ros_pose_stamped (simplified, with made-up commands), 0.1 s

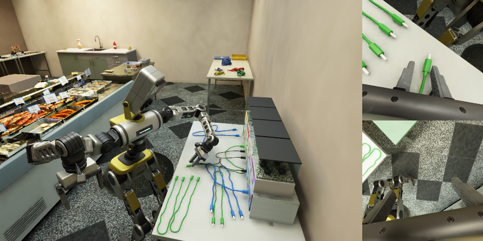R 350 -460 362, 0 0 -100, 0 -100 0, 110. L 267 237 36, -38 -55 -74, -83 56 0, 32. Base. Camera 956 -627 911, -60 66 -45, 75 66 -2
right_pose: {position: {x: 0.3498, y: -0.4597, z: 0.3623}, orientation: {x: 1.000, y: 0.000, z: 0.000, w: 0.000}}
right_gripper: {position: 0.1100}
left_pose: {position: {x: 0.2670, y: 0.2367, z: 0.0365}, orientation: {x: 0.436, y: -0.825, z: 0.168, w: 0.319}}
left_gripper: {position: 0.0323}
base: {forward: 0.0000, left: 0.0000, turn_left: 0.000}

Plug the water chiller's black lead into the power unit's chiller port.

right_pose: {position: {x: 0.3499, y: -0.4597, z: 0.3623}, orientation: {x: 1.000, y: 0.000, z: 0.000, w: 0.000}}
left_pose: {position: {x: 0.2721, y: 0.2465, z: 0.0742}, orientation: {x: 0.391, y: -0.847, z: 0.151, w: 0.327}}
